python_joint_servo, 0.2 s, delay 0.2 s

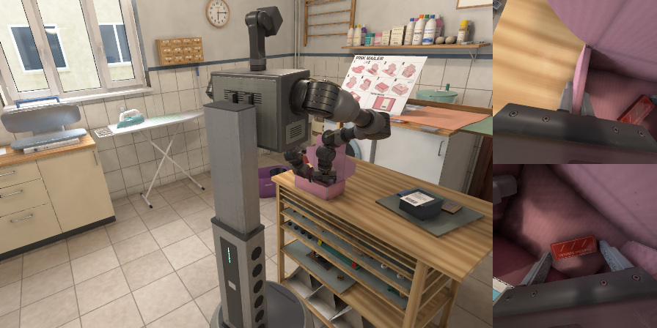R joints 66 15 -111 96 -60 -30 125, 415 -92 869, 8 7 -99, 66 -75 0, 91. L joints 56 12 -107 95 -48 -64 147, 461 43 873, 53 -8 -85, -15 -99 0, 9. Torso joints 926. Base. Camera -793 -772 1609, 64 66 -40, 70 -71 -6
right.servo_j([1.143, 0.259, -1.932, 1.668, -1.039, -0.522, 2.182])
right.gripper.move(0.091)
left.servo_j([0.985, 0.206, -1.864, 1.661, -0.841, -1.125, 2.565])
left.gripper.move(0.009)
torso.move(0.926)
base.move(0.000, 0.000, 0.000)

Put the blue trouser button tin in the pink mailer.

right.servo_j([1.231, 0.272, -1.893, 1.806, -1.158, -0.491, 2.327])
left.servo_j([0.986, 0.206, -1.866, 1.662, -0.837, -1.130, 2.565])
left.gripper.move(0.000)
